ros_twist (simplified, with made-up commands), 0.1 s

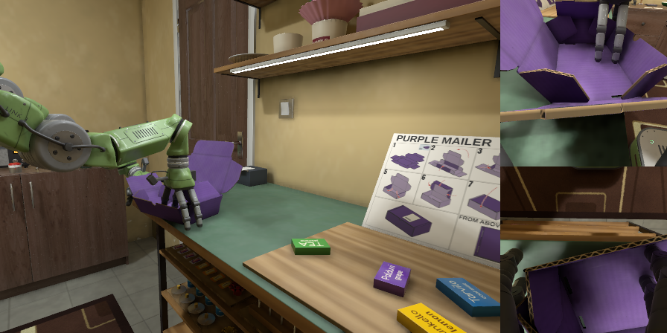R 510 -67 856, 0 -2 -100, -3 100 -2, 126, tips 19 -74 147, 18 74 147, -18 74 146, -18 -74 147. L 535 157 871, 14 -93 -33, -99 -14 0, 126, tips 18 101 127, 18 -101 129, -18 -100 130, -18 102 129. Base. Camera 159 -803 1136, 63 76 -16, 77 -64 1

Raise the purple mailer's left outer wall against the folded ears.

right_twist: {linear: {x: 0.000, y: 0.000, z: 0.000}, angular: {x: 0.00, y: 0.00, z: 0.00}}
right_gripper: {position: 0.126}
right_thumb: {thumb_x: 0.000, thumb_y: 0.000, thumb_z: 0.000}
right_index: {index_x: 0.000, index_y: 0.000, index_z: 0.000}
right_middle: {middle_x: 0.000, middle_y: 0.000, middle_z: 0.000}
right_ring: {ring_x: 0.000, ring_y: 0.000, ring_z: 0.000}
left_twist: {linear: {x: 0.011, y: -0.083, z: -0.014}, angular: {x: 0.00, y: -0.04, z: -0.04}}
left_gripper: {position: 0.126}
left_thumb: {thumb_x: 0.000, thumb_y: 0.000, thumb_z: 0.000}
left_index: {index_x: 0.000, index_y: 0.000, index_z: 0.000}
left_middle: {middle_x: 0.000, middle_y: 0.000, middle_z: 0.000}
left_ring: {ring_x: 0.000, ring_y: 0.000, ring_z: 0.000}
cmd_vel: {linear: {x: 0.000, y: 0.000}, angular: {z: 0.00}}
